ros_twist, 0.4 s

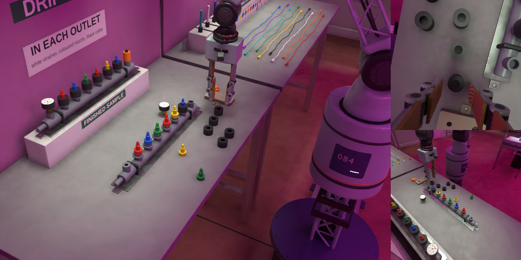R 149 -524 83, 0 0 -100, 10 -99 0, 51. Base. Camera 1437 -4 919, -73 -35 -59, -46 89 4

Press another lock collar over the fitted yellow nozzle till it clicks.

twist: {linear: {x: 0.001, y: -0.002, z: -0.047}, angular: {x: 0.00, y: 0.00, z: 0.00}}
gripper: {position: 0.051}
cmd_vel: {linear: {x: 0.000, y: 0.000}, angular: {z: 0.000}}
